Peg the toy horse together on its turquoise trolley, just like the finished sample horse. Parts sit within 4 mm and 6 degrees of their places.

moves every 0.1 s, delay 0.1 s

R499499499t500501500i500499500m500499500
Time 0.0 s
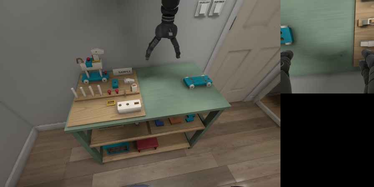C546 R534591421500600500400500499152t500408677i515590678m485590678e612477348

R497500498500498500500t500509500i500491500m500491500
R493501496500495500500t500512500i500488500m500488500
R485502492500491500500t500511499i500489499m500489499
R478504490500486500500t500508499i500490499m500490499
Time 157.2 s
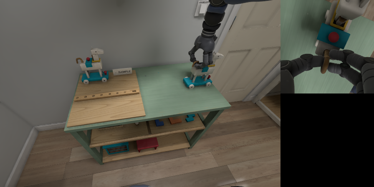C546 R587605416505600504545502411005t500484658i515513660m485511659e648490330

R498507499e499503503
hold
hold
hold
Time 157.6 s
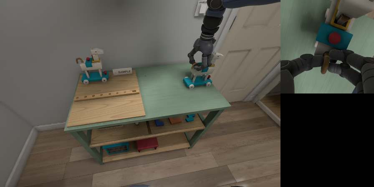C546 R587608416505600504545502411005t500484658i515513660m485511659e648490331

R500499499
hold
Rt500499500i500501500m500501500
Rt500497500i500503500m500503500
Rt500496500i500504500m500504500
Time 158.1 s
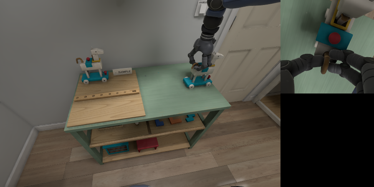C546 R587608416504600504545502411005t500484658i515513660m485511659e648491331

Rt500495500i500505500m500507500
Rt500498500i500504500
hold
hold
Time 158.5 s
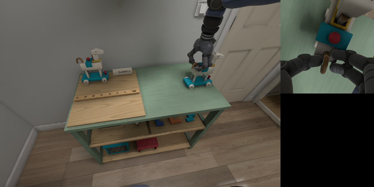C546 R587609416504600504545502411015t500479658i515517660m485516659e648491331

hold
R498497499t500493500i500508500m500508501
hold
R497497499t500494500
R495498499499500500500m500503500
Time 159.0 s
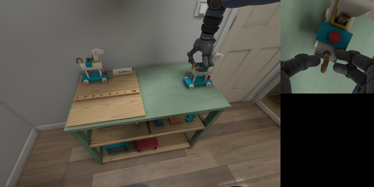C546 R587608416505600504545502411029t500474658i515525660m485525660e648490331

R493498498499500501500
R490498498499500501500
R489498498499500501500
R487498499499500502500
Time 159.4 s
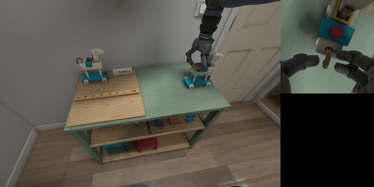C546 R585608416504600503545501411032t500472658i515527660m485526660e647490332

R487498499499500502500
R487497499499500502500
R488497499498500501500
R490498498499500501500
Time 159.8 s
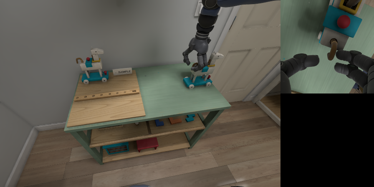C546 R579608416501600501545501411032t500472658i515527660m485526660e645491334

R492498499499500501500
R495498499
R497498500
R498498501
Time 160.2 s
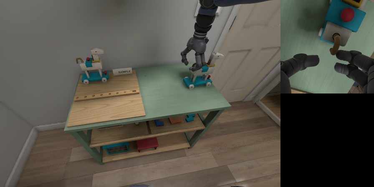C546 R576607416500600499545499411032t500472658i515527660m485526660e643491335

R498498502
R498499502
hold
hold
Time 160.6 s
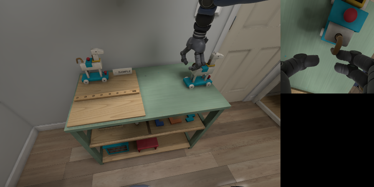C546 R576607417500600499545499411032t500472658i515527660m485526660e642491336

R500498496
R500498495
R500498496
hold
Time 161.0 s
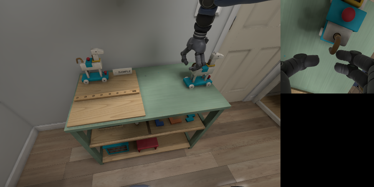C546 R576607416500600499545500411032t500472658i515527660m485526660e643491336

hold
R498492499t500497500i500503500m500503500
R497484498t500490503i500511505m500512505e498492497
R496474498t500487511i500515514m500515514
R496466499t500484516m500512513
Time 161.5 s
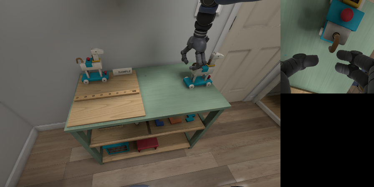C546 R576605415500600499545500411039t500469659i515530662m485530661e643489334

R495460499
R495456498i500504504m500504504
R495460498t500497503e492482493
R496467499t500500501e492484494
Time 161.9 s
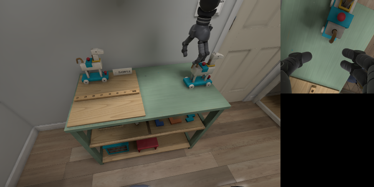C546 R574589415500600500545500411068t500453675i515543675m485543675e641482331

R497478499t500501500
R498486499t500501499
hold
R498497499
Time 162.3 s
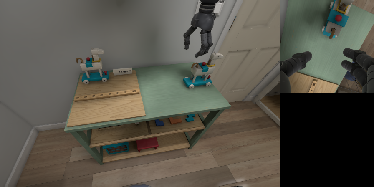C546 R574579415500600500545500411070t500453676i515546676m485546676e639477329

hold
R499498499
hold
hold
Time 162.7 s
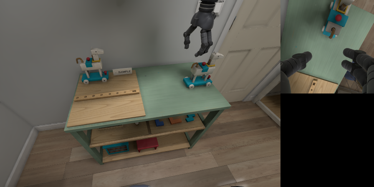C546 R573579415500600499545500411070t500453675i515546676m485546676e638476329

hold
hold
hold
hold
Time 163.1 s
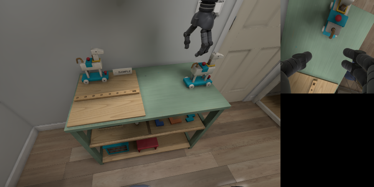C546 R573579415500600499545500411070t500453675i515546676m485546676e638476329

hold
hold
hold
hold
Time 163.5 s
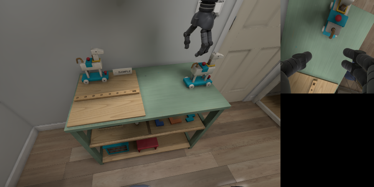C546 R573579415500600499545500411070t500453675i515546676m485546676e638476329

done
